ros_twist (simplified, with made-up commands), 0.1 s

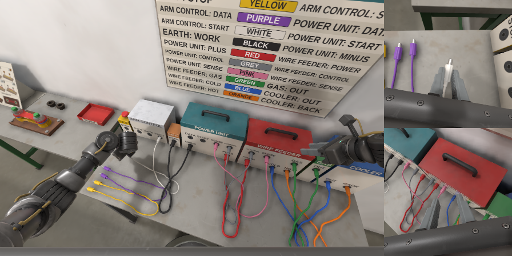R 435 -412 315, 51 28 -82, 47 -88 0, 34. L 559 344 79, 28 42 -86, 83 -55 0, 15. Base. Head 0 51. Camera 126 0 820, 62 0 -78, 0 -100 0

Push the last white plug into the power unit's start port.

right_twist: {linear: {x: 0.000, y: 0.000, z: 0.000}, angular: {x: 0.00, y: 0.00, z: 0.00}}
right_gripper: {position: 0.034}
left_twist: {linear: {x: -0.032, y: -0.207, z: 0.065}, angular: {x: -0.05, y: 0.01, z: -0.71}}
left_gripper: {position: 0.000}
cmd_vel: {linear: {x: 0.000, y: 0.000}, angular: {z: 0.00}}
head: {pan: 0.00, tilt: 0.00}
